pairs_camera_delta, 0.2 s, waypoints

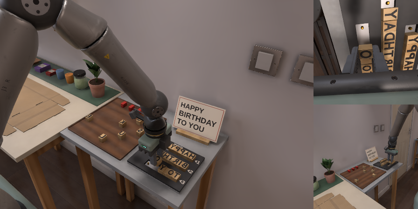R 0 176 790, 3 79 61, 59 -51 63, 25. Base. Camera 645, 2 -83 -56

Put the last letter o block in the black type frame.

position x=+0 y=+21 z=+10 grip=-25 | base forward=+0 left=+0 turn_left=+0.0
